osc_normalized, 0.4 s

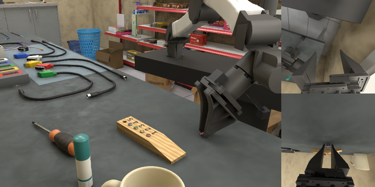R 429 74 13, 60 -40 -69, 55 83 0, 21. L 263 301 197, 8 -2 -100, -29 96 -4, 75. Camera 900 324 317, -66 -65 -38, -70 72 0

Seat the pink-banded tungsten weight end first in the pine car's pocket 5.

[0.001, 0.004, 0.000, 0.000, -0.015, 0.001, 0.74, -0.002, 0.000, 0.000, 0.000, 0.000, 0.000, -1.00]
